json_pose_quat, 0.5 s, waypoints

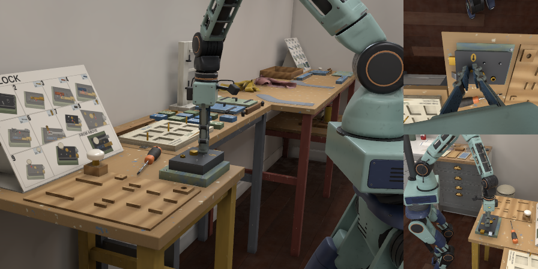R 393 -287 69, 0 0 -100, 13 99 0, 13. Base. Camera 410 1008 429, -1 -97 -25, -100 0 4
{"arm": {"position": [0.393, -0.287, 0.069], "rotation": [0.000, -0.065, -0.998, -0.002], "gripper": 0.013}, "base": [0.000, 0.000, 0.000]}

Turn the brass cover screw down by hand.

{"arm": {"position": [0.395, -0.295, 0.070], "rotation": [0.003, 0.469, -0.883, -0.001]}}
